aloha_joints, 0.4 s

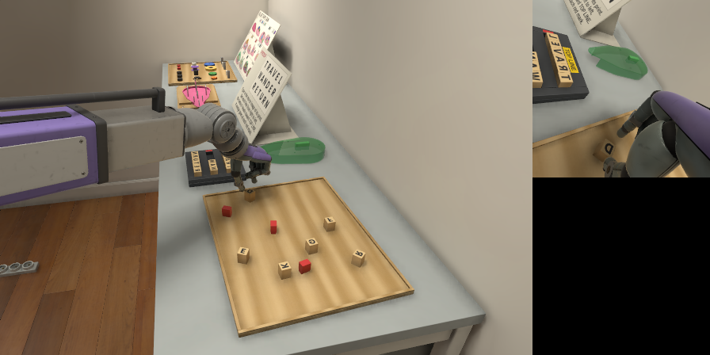R joints -14 79 123 3 -42 -4, 727 196 883, 0 1 -100, 96 30 0, 13, tips 15 25 122, 15 71 123, 6 36 87, -9 32 78, -18 32 70. Torso joints 696. Base. Camera 329 -473 1385, 47 70 -53, 83 -55 1
[-0.249, 1.384, 0.123, 0.054, -0.736, -0.077, 0.14, 0.015, 0.025, 0.122, 0.015, 0.071, 0.123, 0.006, 0.036, 0.087, -0.009, 0.032, 0.078, -0.018, 0.032, 0.070, 0.696, 0.000, 0.000, 0.000]

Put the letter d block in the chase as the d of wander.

[-0.253, 1.356, 0.132, 0.040, -0.713, -0.069, 0.07, 0.015, 0.029, 0.122, 0.016, 0.063, 0.122, 0.006, 0.035, 0.086, -0.009, 0.032, 0.077, -0.018, 0.032, 0.071, 0.696, 0.000, 0.000, 0.000]
